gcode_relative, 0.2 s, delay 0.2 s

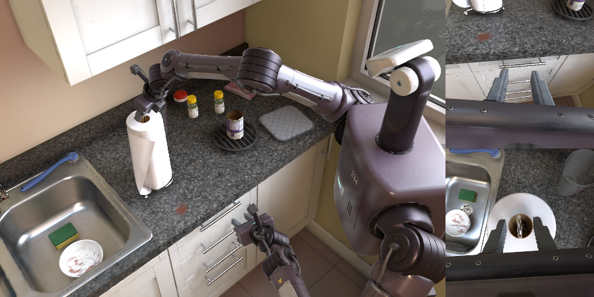R 670 -462 324, 41 -31 -86, -61 -79 0, 40. L 380 -167 109, 36 -79 -50, -91 -41 0, 34. Camera 445 674 1235, -2 -72 -69, -100 7 -4

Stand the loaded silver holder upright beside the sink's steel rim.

T1 G91 G1 X-13.4 Y10.6 Z16.2
T2 G91 G1 X0.1 Y-0.3 Z-0.1
